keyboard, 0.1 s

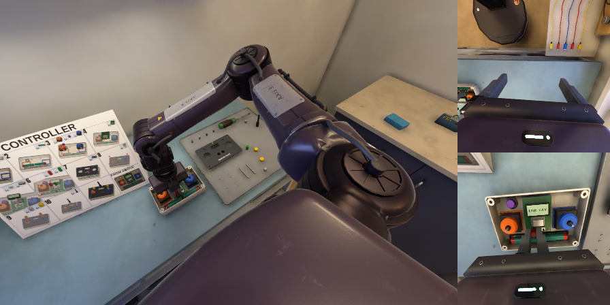R -192 609 300, 0 100 0, 81 0 59, 11. L -397 419 -78, 0 100 0, -85 0 -53, 110. Base. Head -46 52. Camera 650, 0 78 62, 100 0 0

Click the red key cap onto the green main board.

R> s1 z15
